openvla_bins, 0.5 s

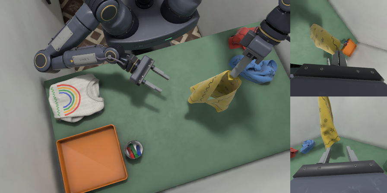R 69 -51 839, 85 53 5, -51 84 -22, 50. L 262 -71 616, -36 64 68, -52 47 -71, 2. Base. Camera 984, 0 -25 -97

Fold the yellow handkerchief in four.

130 129 104 138 111 128 117 127 128 112 129 139 174 7 128 128 128
